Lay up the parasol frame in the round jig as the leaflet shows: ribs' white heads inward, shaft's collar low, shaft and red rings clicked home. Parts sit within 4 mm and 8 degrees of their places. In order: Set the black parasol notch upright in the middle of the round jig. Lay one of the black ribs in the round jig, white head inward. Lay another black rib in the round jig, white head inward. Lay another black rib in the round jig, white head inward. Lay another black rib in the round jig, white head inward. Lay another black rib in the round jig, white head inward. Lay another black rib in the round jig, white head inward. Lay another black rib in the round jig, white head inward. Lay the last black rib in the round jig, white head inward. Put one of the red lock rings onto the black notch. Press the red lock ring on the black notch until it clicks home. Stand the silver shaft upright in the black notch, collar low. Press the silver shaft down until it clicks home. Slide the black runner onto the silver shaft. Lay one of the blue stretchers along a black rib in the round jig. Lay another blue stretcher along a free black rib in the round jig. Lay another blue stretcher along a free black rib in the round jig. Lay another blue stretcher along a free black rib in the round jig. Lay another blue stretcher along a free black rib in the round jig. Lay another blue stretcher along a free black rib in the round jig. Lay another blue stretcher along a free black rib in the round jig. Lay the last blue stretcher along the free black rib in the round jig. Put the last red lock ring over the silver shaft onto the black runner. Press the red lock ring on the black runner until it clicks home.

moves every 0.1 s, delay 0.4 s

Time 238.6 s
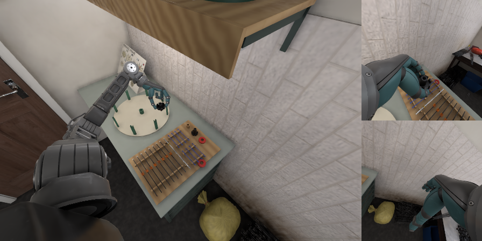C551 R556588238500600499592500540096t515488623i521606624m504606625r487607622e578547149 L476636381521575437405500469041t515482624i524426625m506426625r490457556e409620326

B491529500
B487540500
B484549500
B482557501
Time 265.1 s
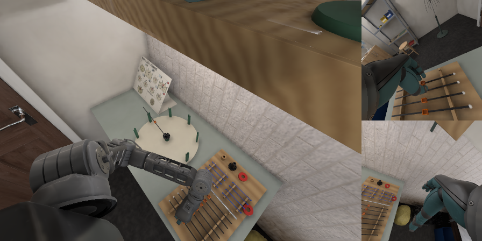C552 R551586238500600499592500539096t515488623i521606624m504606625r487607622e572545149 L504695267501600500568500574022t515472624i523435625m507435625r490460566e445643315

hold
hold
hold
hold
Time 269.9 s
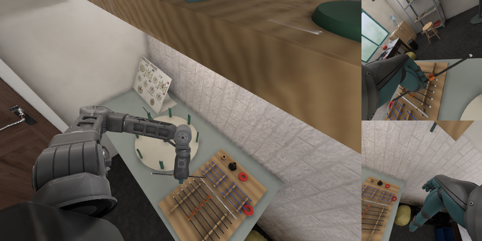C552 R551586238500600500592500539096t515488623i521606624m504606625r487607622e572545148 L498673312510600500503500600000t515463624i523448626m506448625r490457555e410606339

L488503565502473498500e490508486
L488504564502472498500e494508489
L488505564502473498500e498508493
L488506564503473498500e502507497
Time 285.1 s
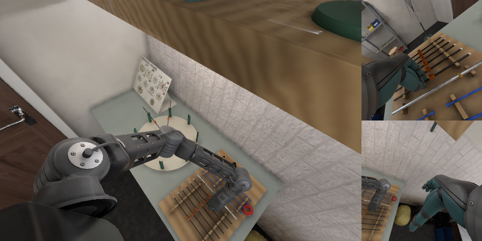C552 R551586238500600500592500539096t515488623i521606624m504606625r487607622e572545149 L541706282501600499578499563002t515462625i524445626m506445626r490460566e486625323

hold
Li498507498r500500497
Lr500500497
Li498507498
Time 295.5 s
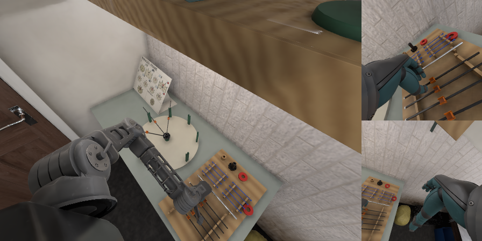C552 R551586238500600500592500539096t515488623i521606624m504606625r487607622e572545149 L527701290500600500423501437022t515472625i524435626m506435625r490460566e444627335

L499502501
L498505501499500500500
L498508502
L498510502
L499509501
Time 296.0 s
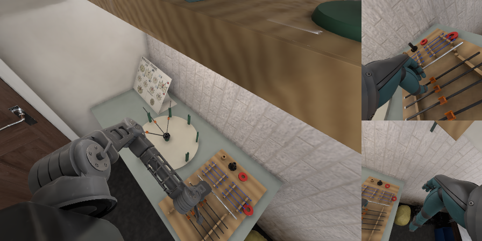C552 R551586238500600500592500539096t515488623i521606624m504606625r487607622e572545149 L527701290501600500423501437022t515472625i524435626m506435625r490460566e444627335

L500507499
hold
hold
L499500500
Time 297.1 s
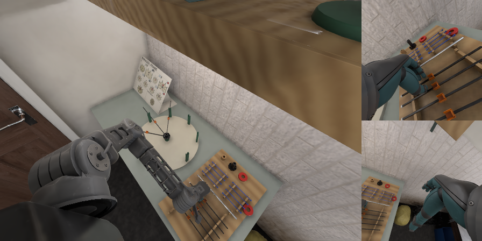C552 R551586238500600500592500539096t515488623i521606624m504606625r487607622e572545149 L526705291501600499423500437021t515470624i524435626m506435625r490460566e443627335

Lt500496500i500505500m500505500
Lt500495500i500505500m500505500
Lt500495500i500505500m500505500
Lt500498499i499502499m500501499
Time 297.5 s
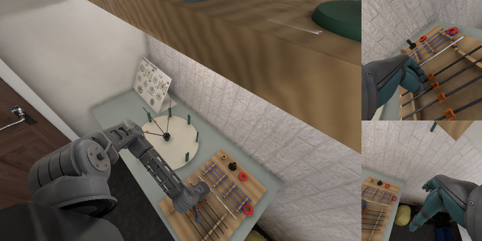C552 R551586238500600500592500539096t515488623i521606624m504606625r487607622e572545149 L526706291501600499423500437008t515465624i524443625m506442625r490460566e443628334

Lt501494497i499503498m500502498r500500499
Lt501489495i498505497m500504497r500500497
Lt501490496
Lt501491497r500500497
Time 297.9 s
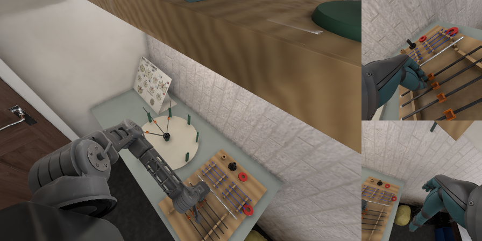C552 R551586238500600500592500539096t515488623i521606624m504606625r487607622e572545149 L526706291501600499423500437001t515462625i524446626m506446626r490460566e443628334

L500499500r500500497
L500495500
L500491500r500500497
L500487501
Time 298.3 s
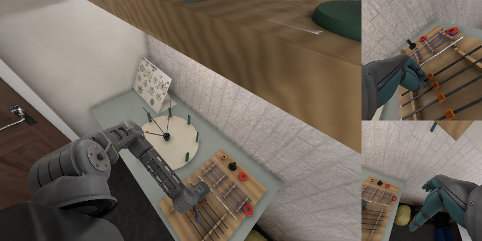C552 R551586238500600500592500539096t515488623i521606624m504606625r487607622e572545149 L526706291501600499423500437000t515461624i524446625m507446625r490460563e443628334

L499483504500499499500r500499497
L497471511499496499500e495485512
L494461518499492499500e493479516
L492456529499487499500m499504498r500499499
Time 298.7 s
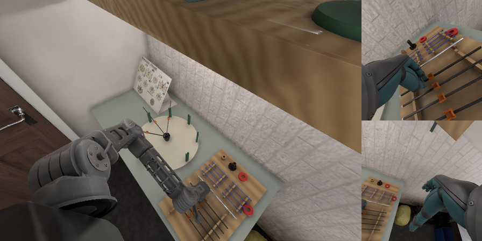C552 R551586238500600500592500539096t515488623i521606624m504606625r487607622e572545149 L526704290500600499423500437000t515461624i524446625m507446625r490460560e443627335

L489458536498482498500
L486464544498478498500
L485471549498476497500r500499499
L484479554499475497500
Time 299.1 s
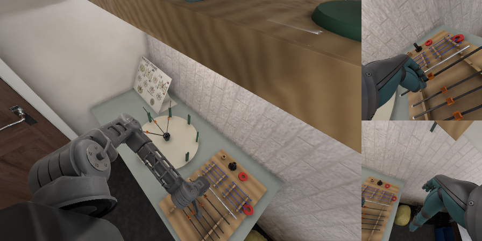C552 R551586238500600500592500539096t515488623i521606624m504606625r487607622e572545149 L524691296502600498427500431000t515461624i524446625m507446625r490459557e439619341

L483485556499475497500
L482491557499475497500
L482495558499475496500
L482499558500475496500
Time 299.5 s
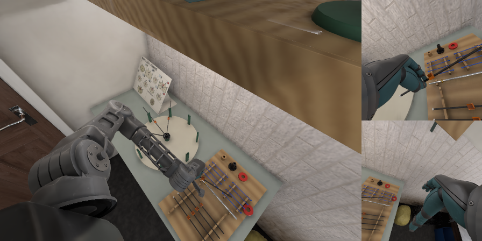C552 R551586238500600500592500539096t515488623i521606624m504606625r487607622e572545149 L519678313507600496451500413000t515461624i524446625m506446625r490457556e432606347

L482502557500475497500
L483505557500475497500
L483507557501475496500
L482510557501475496500
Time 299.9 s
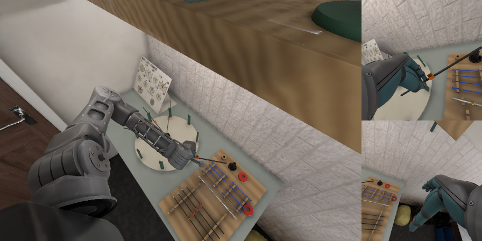C552 R551586238500600500592500539096t515488623i521606624m504606625r487607622e572545149 L512674336512599498484500401000t515461624i524446625m506446625r490457556e425593351

L482512556501475497500
L483514555502475497500
L484516554502475497500e506509500
L485518550502477497500
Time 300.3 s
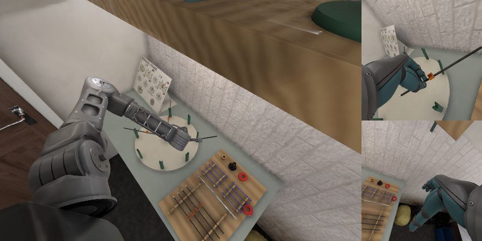C552 R551586238500600500592500539096t515488623i521606624m504606625r487607622e572545149 L506677359517598503519500402000t515461624i524446625m506446625r490457556e424588352

L487517544502481497500
L490514531502488498500
L493509519501494499500
L497504509
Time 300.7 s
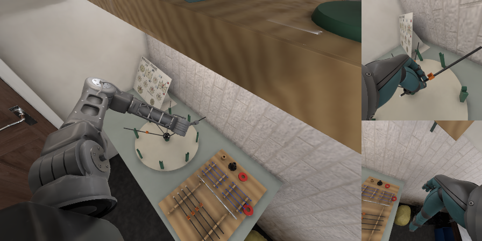C552 R551586238500600500592500539096t515488623i521606624m504606625r487607622e572545149 L499683382519598511551500414000t515461624i524446625m506446625r490457556e426591351

L499502503500499500500
hold
hold
hold
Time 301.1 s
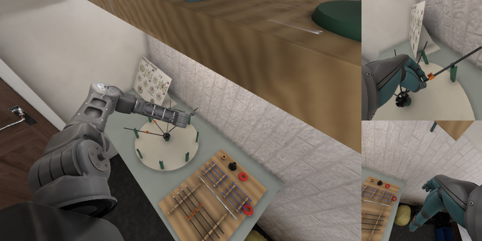C552 R551586238500600500592500539096t515488623i521606624m504606625r487607622e572545149 L496688394519597515564499423000t515461624i524446625m506446625r490457556e427594351

hold
Lt500492498
hold
hold
L500503500502500498500
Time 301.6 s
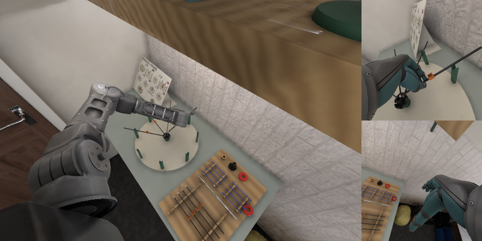C552 R551586238500600500592500539096t515488623i521606624m504606625r487607622e572545149 L496688394519597515564499423000t515461624i523446625m506446625r490457556e427595351

L500507499504500496500
L499510498
L499510499
L500509501
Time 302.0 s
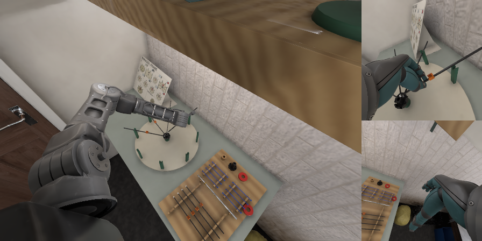C552 R551586238500600500592500539096t515488623i521606624m504606625r487607622e572545149 L496688394520597516564500423000t515461624i523446625m506446625r490457556e427595351

L500508500
L500507499
L500506500499499501500
L500504500498499502500
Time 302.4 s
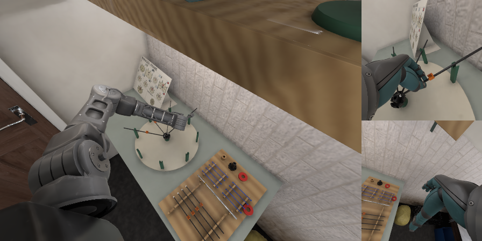C552 R551586238500600500592500539096t515488623i521606624m504606625r487607622e572545149 L496692394523596519564500423000t515461624i523446625m506446625r490457556e427597350

L501502500
hold
Lt501491497i499504499
L500500500
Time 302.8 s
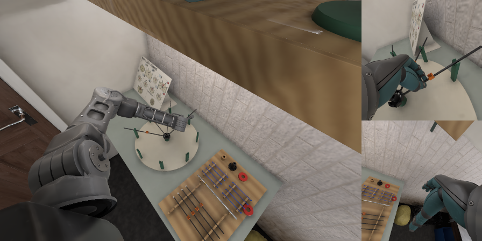C552 R551586238500600500592500539096t515488623i521606624m504606625r487607622e572545149 L496695394521596517565500424000t515461624i523446625m506446625r490457556e428599350

hold
hold
L500501500500500501500t500496499i500502499m500502499
Lt500501500i500500499m500501500
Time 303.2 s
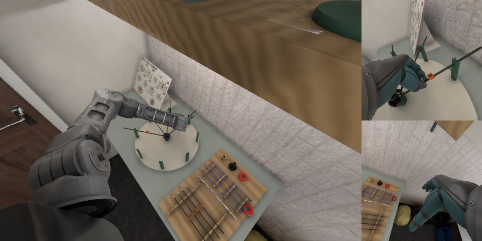C552 R551586238500600500592500539096t515488623i521606624m504606625r487607622e572545149 L496695394521596517565499424000t515461624i523446625m506446625r490457556e429599350

Lt500502500i500498500m500498500
Lt500504500i500496500m500496500
L500496499t500509500i500489500m500490500r500501502
L500490498500501500500i500491500r500501505
L501481493499504500500r500501505
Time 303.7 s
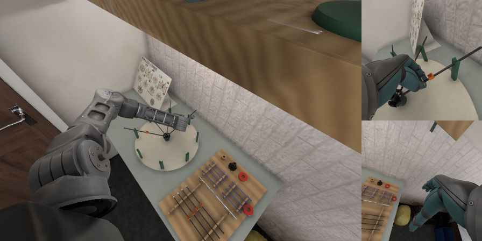C552 R551586238500600500592500539096t515488623i521606624m504606625r487607622e572545149 L496695394520597517565500424002t515462624i524445625m506445625r490457556e429600349

L504474484499508501500r500501505
L508471469499515502500r500501505
L511473455498521503500r500501505
L513479445498526504500
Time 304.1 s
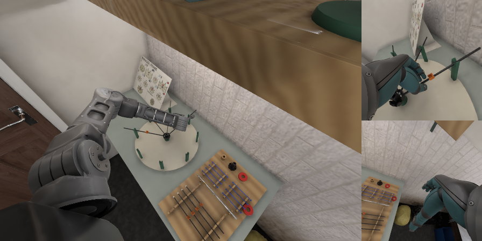C552 R551586238500600500592500539096t515488623i521606624m504606625r487607622e572545149 L496693393520597517564500423019t514470624i524436625m506436625r490458559e427597350

L515485441498528504500
L516491439498528505500
L515494438498527505500
L516497437499527505500
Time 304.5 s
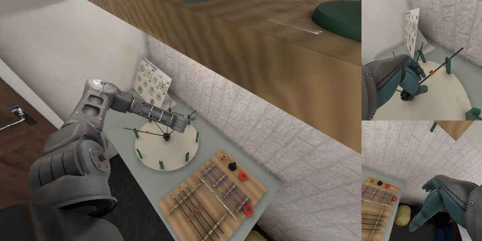C552 R551586238500600500592500539096t515488623i521606624m504606625r487607622e572545149 L499682379520597511545500411021t515472624i524435625m506435625r490459565e423586352

L516500437500527504500
L517503437500526504500
L516506438500526504500e510528495
L516509438500526504500
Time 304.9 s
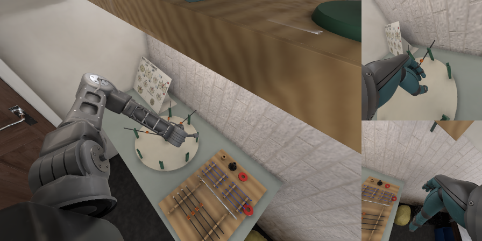C552 R551586238500600500592500539096t515488623i521606624m504606625r487607622e572545149 L505678354516599502508500400021t515472624i524435625m506435625r490459566e423587351

L516511438501526504500
L515515438502526504500
L515519439502526503500
L514525443502525503500e519538482
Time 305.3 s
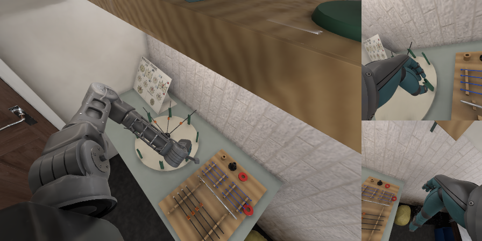C552 R551585238500600499592500539096t515488623i521606624m504606625r487607622e572545149 L511679329510599498472501404021t515472624i524435625m506435625r490459566e427599349

L513530447502523503500e521535481
L511533456502518502500
L509533465501513501500
L505527478500507501500
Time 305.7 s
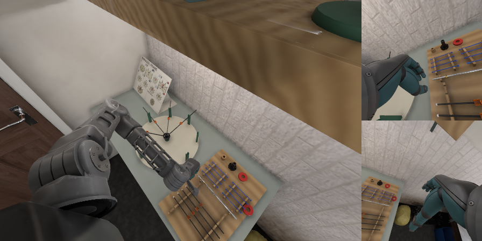C552 R551586238500600499592500539096t515488623i521606624m504606625r487607622e572545149 L517687302504600498437501423021t515472624i524435625m506435625r490459566e433615343

L502517489
L501508496
L500503499500500500500
hold
